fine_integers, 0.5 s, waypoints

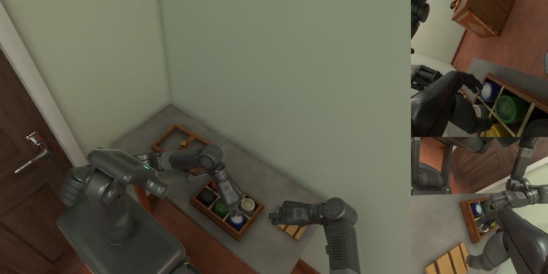R 449 -260 137, 25 18 -95, -58 82 0, 61, tips 15 8 124, 24 85 126, 6 85 125, -10 40 66, -21 39 60. L 391 -68 95, 25 -13 -96, 42 91 -2, 61, tips 15 -9 124, 24 -84 126, 6 -85 126, -10 -41 60, -22 -41 54. Camera -45 -315 1072, 49 42 -76, 66 -75 1
44912,-26020,13704,-8595,27115,1408,6128,1473,839,12429,2396,8450,12555,622,8483,12537,-965,4024,6575,-2089,3881,5980,39146,-6764,9464,6143,27991,-1138,6098,1477,-876,12442,2431,-8449,12567,638,-8497,12562,-963,-4140,6017,-2208,-4052,5413

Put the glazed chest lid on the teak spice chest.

44896,-25987,13722,-8600,27122,1376,6161,1485,810,12426,2392,8445,12555,618,8475,12540,-1004,4081,6531,-2061,3886,5989,44601,11209,10072,-2452,28239,-1134,6121,1489,-813,12440,2331,-8449,12567,634,-8547,12563,-982,-4071,6642,-2169,-3968,5940
